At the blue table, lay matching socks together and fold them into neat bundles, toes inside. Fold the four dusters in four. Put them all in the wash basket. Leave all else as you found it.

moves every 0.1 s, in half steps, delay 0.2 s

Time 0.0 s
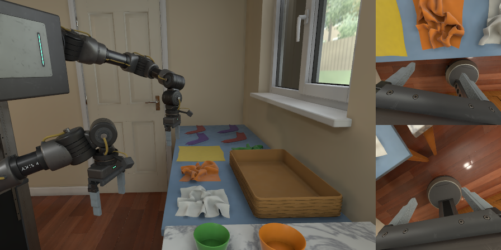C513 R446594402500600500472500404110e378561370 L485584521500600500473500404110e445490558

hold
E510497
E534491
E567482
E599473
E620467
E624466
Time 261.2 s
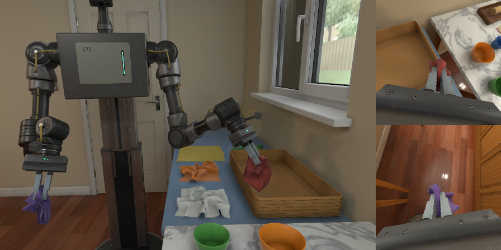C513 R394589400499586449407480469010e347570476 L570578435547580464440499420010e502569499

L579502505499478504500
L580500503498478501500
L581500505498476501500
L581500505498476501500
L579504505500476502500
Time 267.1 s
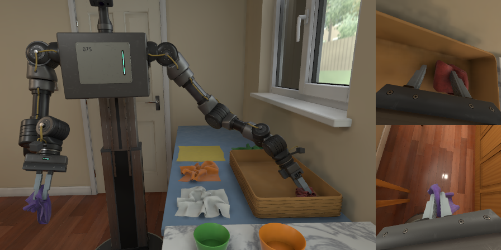C513 R394589400498586449407479469010e347570476 L621619456552580470491471405058e540552525

hold
L500486502502500500500
L500472502506500501500
L500456502510500500500
L497448503514500501500
L495444503514500501500
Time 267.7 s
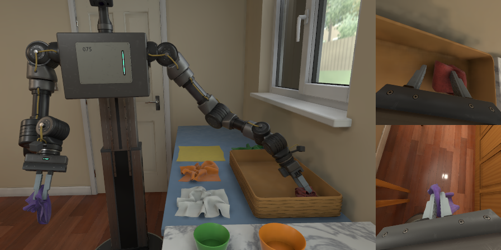C513 R394589400498586449407479469010e347570476 L621613457552581473491474404058e541552526

L497444503514500501500
L499456504512502503500
L500468502508502502500
L500484500
hold
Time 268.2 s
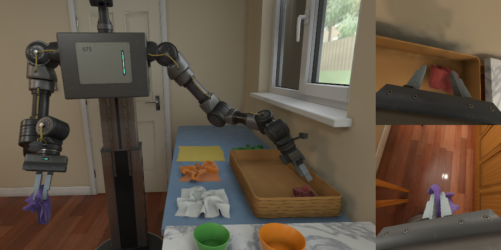C513 R394589400498586449407479469010e347570476 L620602458551584481490484402058e543550525

hold
hold
hold
Le482516489
Le461534474
Le451540465
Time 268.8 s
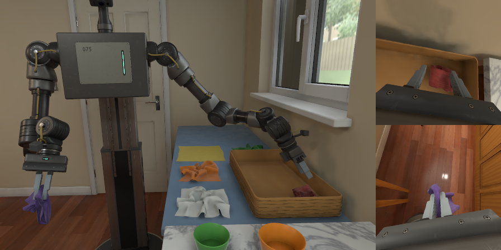C513 R394589400498586448407479469010e347570476 L620600458551584482490485402058e542551524

Le452536461
Le454530460
Le459526459
Le463520458
Le466514455
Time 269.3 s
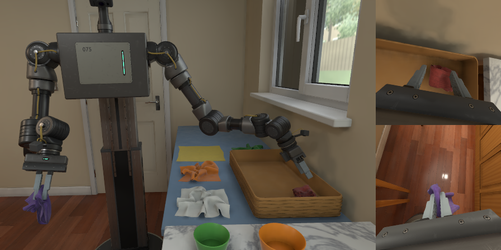C513 R394589400498586449407479469010e347570476 L620601458550585482490484402058e530560513

Le468510453
Le473506452
Le475502449
Le478498445
Le483494444
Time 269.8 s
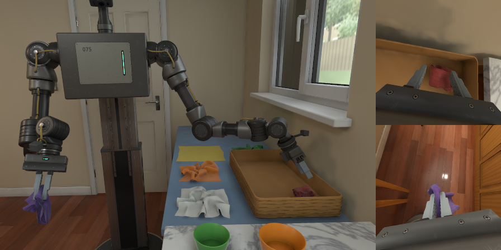C513 R394589400498586449407479469010e347570476 L620601458550584481490484402058e522562500

L494490501502500499500e488496464
L487476503506502499500e493502496
L476458506509506498500
L467444508511510498500
L453442505511512498500
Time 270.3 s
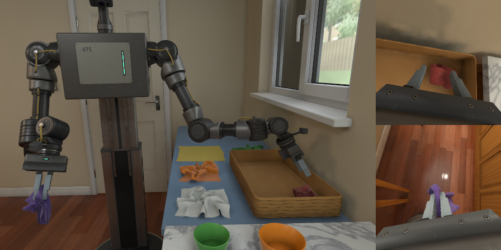C513 R394589400498586449407479469010e347571476 L617596458551585483488488402058e519562495

L440450500511516498500
L428462493509522498500
L419474486504528499500
L414486481502530500500
L412492481500530500500
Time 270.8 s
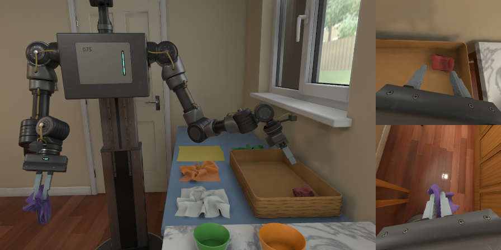C513 R394589400498586448407479469010e347571476 L601584458549585481471496404058e517566509

L412496481500530500500
L410498480500530500500
L409498478502530499500
L410498480502530499500
L412496481500530500500
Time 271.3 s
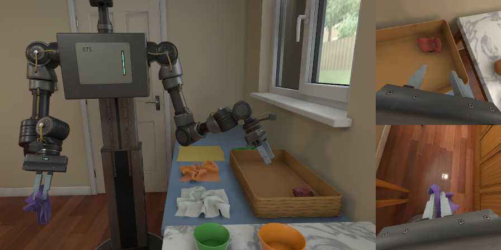C513 R394589400498586449407480469010e347571476 L577583452543585469446497416058e502572513

L412496481500530500500
L412496481500528500500
L412498481502528500500
L410498480502530500500
L408496480500530498500
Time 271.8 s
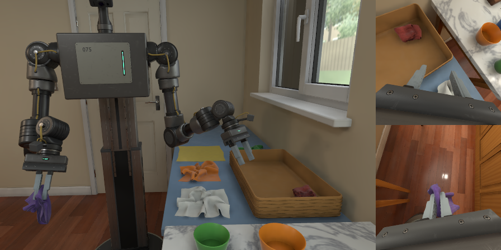C513 R394589400498586449407479469010e347571476 L552582447533585459425498434058e488574516

L408496482500530498500
L410496482500528500500
L410496480502528500500
L412496481502530500500
L419498484500528500500
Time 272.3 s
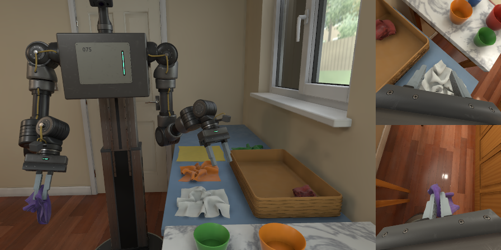C513 R394589400499586449407480469010e347571476 L528581442523585453410500456058e477574521

L425498486500524500500
L443498488500518500500
L465498493500512500500
L481498495
L492500498
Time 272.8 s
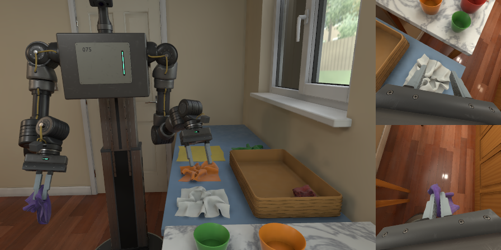C513 R394589400499586449407480469010e347571476 L513580439515585450404500472058e471574524

hold
hold
hold
B500500503
B500500508
B500500517
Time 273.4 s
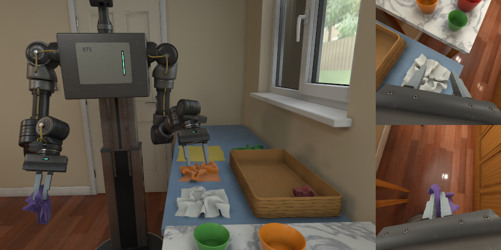C513 R394589400498586449407479469010e347571476 L513581439515585450404500472058e471574524

B500500525
R502500501 B500500533
L501500502 B500500539
B500500546
R502498501 L502500501 B500500553
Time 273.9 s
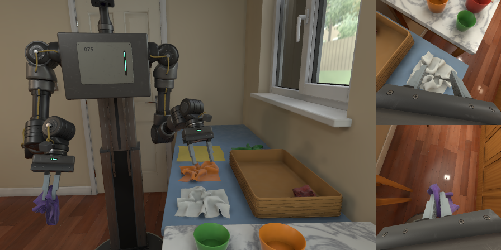C513 R407589399504586449411480459010e353571470 L522581450520585451407500463058e471574530

R502498501500500500500 L502500501 B500500560
B500500565
B500500569
B500500573
R500500500 B500500578
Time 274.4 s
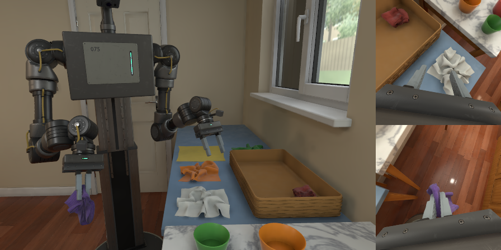C513 R433589400514586450421480443010e368571458 L535581473529585456417500445058e469574543

R502500501500498500500 B500500580
L500500503 B500500582
B500500583
B500500585
B500500584
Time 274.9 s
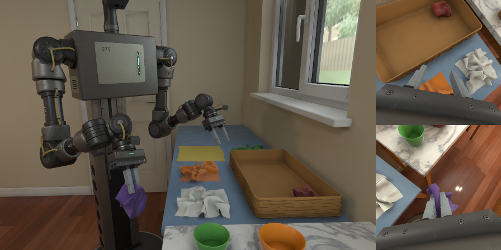C513 R470589412528586457441480422010e391571447 L546581511540585467436500423058e462574558

B500500584
B500500583
B500500580
B500500575
B500500572
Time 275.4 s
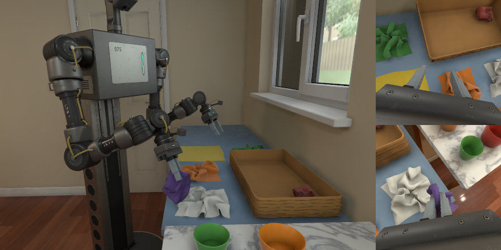C513 R503589435540586467468480407010e417571444 L545581553549585481463500407058e451574572

B500500567
B500500562
R500500498 L500500498 B500500556
B500500550
B500500544
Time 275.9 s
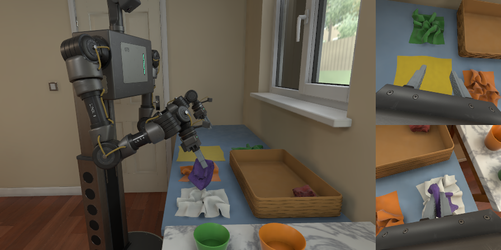C513 R525589463547586479494479402010e437571447 L533581587552585495490500401058e439574580

B500500537
R498500500 L502498500 B500500528
R498500498 B500500521
L500500498 B500500513
L500500496 B500500505
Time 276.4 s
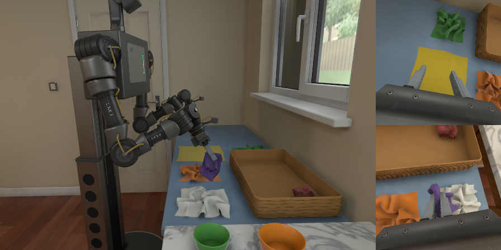C513 R532589477550586485507479402010e447571451 L525580602552585501502500400058e433574583

hold
hold
hold
R500500500
hold
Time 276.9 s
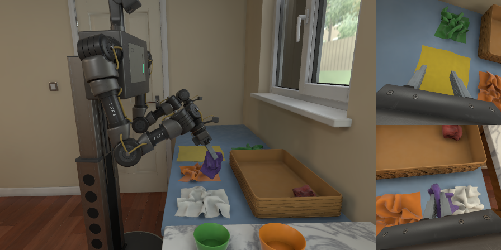C513 R533589478550586486508480402010e448571451 L524580603552585502503500400058e432574583

hold
hold
hold
hold
hold
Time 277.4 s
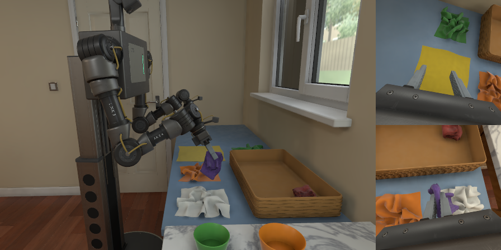C513 R533589478550586486508480402010e448571451 L524580603552585502503500400058e432574583

hold
hold
hold
hold
hold
